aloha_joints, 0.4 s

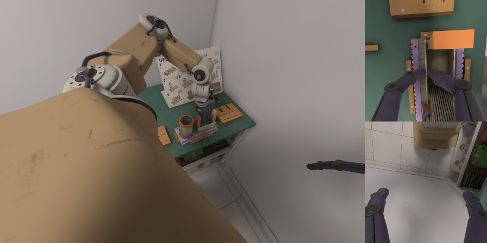R joints 125 3 -111 86 -74 35 81, 399 -93 267, 0 0 -100, 0 100 0, 126, tips 0 -74 146, 0 74 147. L joints 99 56 -125 111 -56 -15 -137, 381 381 49, 20 2 -98, -13 -99 -5, 1, tips 0 10 145, 0 -8 146. Torso joints 523. Base. Head 59 52. Camera 59 67 585, 31 53 -79, 86 -51 0
[1.726, 0.982, -2.173, 1.929, -0.972, -0.266, -2.396, 0.01, 0.000, 0.010, 0.145, 0.000, -0.008, 0.146, 2.176, 0.050, -1.937, 1.494, -1.290, 0.611, 1.421, 1.00, 0.000, -0.074, 0.146, 0.000, 0.074, 0.147, 0.523, 0.000, 0.000, 0.000, 1.030, 0.907]

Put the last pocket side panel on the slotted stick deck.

[1.806, 1.004, -2.147, 1.981, -1.059, -0.224, -2.357, 0.08, 0.000, 0.013, 0.145, 0.000, -0.014, 0.146, 2.177, 0.051, -1.936, 1.496, -1.290, 0.610, 1.422, 1.00, 0.000, -0.074, 0.146, 0.000, 0.074, 0.147, 0.523, 0.000, 0.000, 0.000, 1.030, 0.907]
